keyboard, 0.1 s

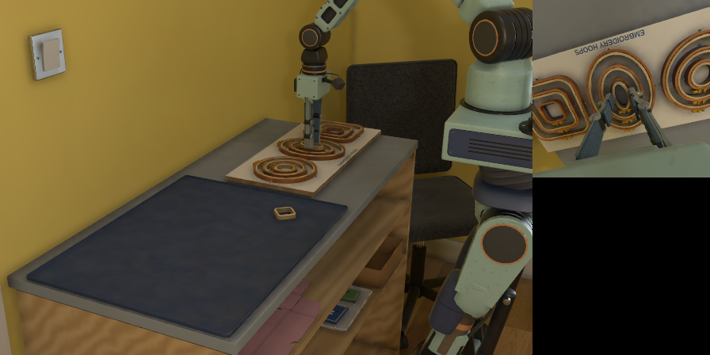R 125 642 1857, 0 100 0, -44 0 -90, 34. Base. Camera 693, 0 38 93, 100 0 0

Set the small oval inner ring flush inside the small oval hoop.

> a1 f1 x34
